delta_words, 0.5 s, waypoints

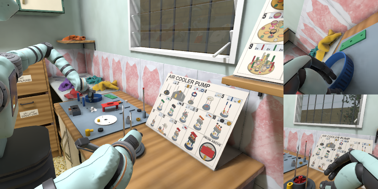R -47 301 455, -24 66 71, 70 -39 60, 12, tips 13 27 104, 18 52 106, 4 52 105. L -352 426 1192, 0 96 28, -3 28 -96, 20, tips 13 -23 104, 17 -55 105, 4 -56 105. Base. Camera 464, 0 32 95, 100 1 0

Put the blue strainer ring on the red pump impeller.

R right 0 close 1t500500500i500499500m500500500 L up 1 tipaway 0 close 14t500493500i500506500m500508500 B500500500
